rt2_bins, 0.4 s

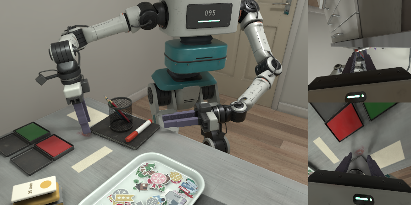R 344 -539 37, 1 14 -99, -100 6 0, 60. L 394 -265 30, -20 -98 -10, 98 -20 0, 30. Camera 1111 -527 501, -85 26 -46, 29 96 0

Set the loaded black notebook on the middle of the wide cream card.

0 128 128 124 128 128 128 135 128 128 128 128 128 128 194
